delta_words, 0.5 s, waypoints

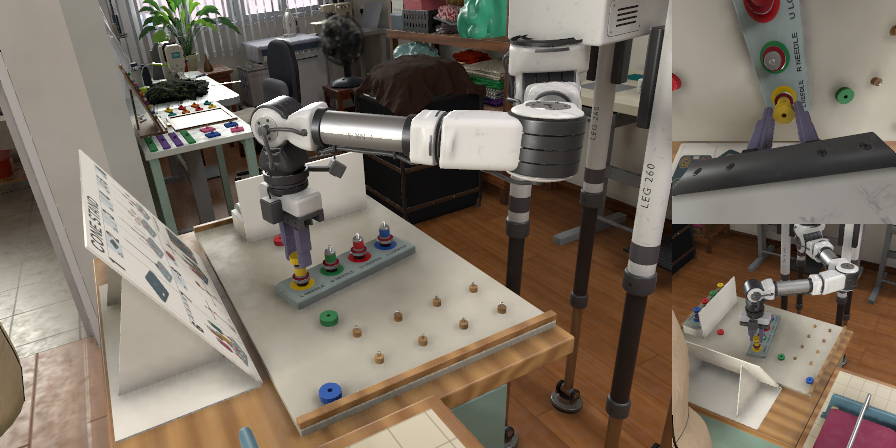R -105 419 760, 0 100 0, 62 0 -79, 28. Base. Camera 501, -4 44 90, 99 10 0

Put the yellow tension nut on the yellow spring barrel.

R right 1 cw 48 open 15 B500500500
